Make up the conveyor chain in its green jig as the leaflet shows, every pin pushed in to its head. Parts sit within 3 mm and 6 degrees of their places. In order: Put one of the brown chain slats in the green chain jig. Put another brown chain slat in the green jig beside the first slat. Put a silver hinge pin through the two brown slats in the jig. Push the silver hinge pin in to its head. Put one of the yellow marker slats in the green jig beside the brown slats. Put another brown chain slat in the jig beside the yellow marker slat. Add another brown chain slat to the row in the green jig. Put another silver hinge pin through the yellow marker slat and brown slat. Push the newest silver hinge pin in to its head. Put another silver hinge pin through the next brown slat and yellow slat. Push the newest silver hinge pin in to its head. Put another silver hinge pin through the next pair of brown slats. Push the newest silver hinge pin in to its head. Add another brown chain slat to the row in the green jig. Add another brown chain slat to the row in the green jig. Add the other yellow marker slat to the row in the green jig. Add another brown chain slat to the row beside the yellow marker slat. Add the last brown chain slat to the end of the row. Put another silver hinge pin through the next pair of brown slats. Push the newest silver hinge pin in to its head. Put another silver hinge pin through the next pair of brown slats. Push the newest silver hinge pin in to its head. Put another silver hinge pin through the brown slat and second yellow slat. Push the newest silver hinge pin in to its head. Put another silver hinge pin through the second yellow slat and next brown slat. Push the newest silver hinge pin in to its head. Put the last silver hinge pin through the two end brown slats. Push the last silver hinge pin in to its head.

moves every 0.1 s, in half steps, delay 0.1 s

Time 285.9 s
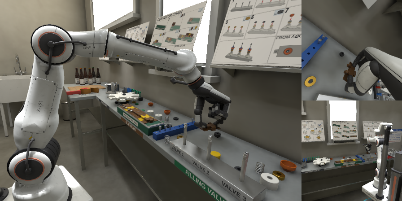C515 R560568407505598479594503535020t524538654i524595656m509564589r485561580l469560572e432492371

R387484571499490508500
R387488573497490509500
R385494573497488507500
R387498571499488506500
R392506568499488508500
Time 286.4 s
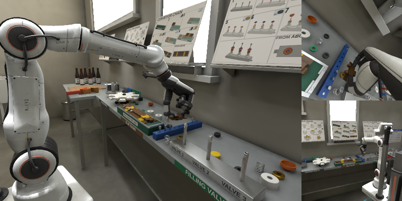C515 R529565426504597477589506545020t524538654i524595656m509564589r485561580l469560572e414489367

R401516562499490508500
R416524554499492506500
R436526540499494504500
R460528525501496504500
R480526514
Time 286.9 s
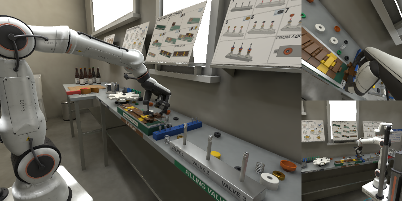C515 R507570440503597476585510551020t524538654i524595656m509564589r485561580l469560572e407489362

R492518503
R498508500
hold
hold
hold
hold
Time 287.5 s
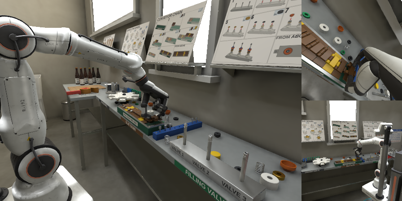C515 R505574442502597477585511551020t524538654i524595656m509564589r485561580l469560572e407488362

hold
hold
R502500498
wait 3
R500498500497498505500
R500498500496498511500
R500502502494498513500
